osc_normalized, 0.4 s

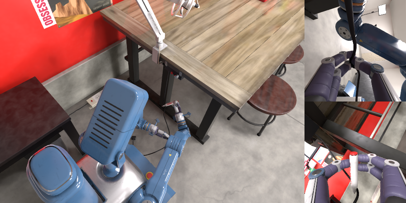R 692 139 354, 41 82 39, 54 12 -83, 11, tips 0 -17 130, 12 12 130, -12 11 130. L 492 -3 276, 37 -92 -11, -19 -19 96, 0, tips 0 -5 140, 12 -7 143, -12 2 144. Camera -26 -311 1491, 43 40 -81, 71 -70 3

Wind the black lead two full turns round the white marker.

[-0.250, -0.151, 0.089, 0.136, 0.230, 0.249, 1.00, 0.000, 0.000, 0.000, 0.000, 0.000, 0.000, 0.000, 0.000, 0.000, 0.036, -0.174, -0.293, 0.008, -0.249, 0.108, 1.00, 0.000, 0.000, 0.000, 0.000, 0.000, 0.000, 0.000, 0.000, 0.000]
